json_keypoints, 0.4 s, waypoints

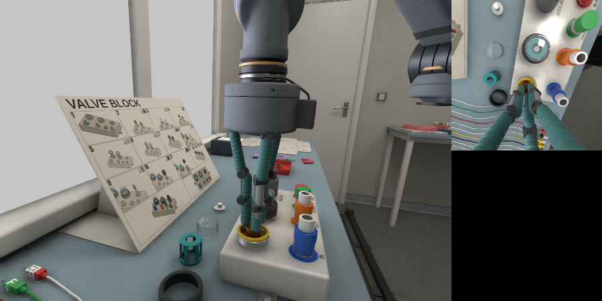R 538 226 91, -1 0 -100, -59 -81 1, 11. Camera 496 542 269, 27 -94 -22, -96 -28 3
{"arm": {"points": [538.9, 226.9, 211.5, 546.9, 238.7, 91.4, 528.8, 214.1, 91.6]}}

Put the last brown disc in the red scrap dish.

{"arm": {"points": [537.9, 199.2, 249.2, 546.7, 208.6, 129.1, 527.5, 189.5, 129.3]}}
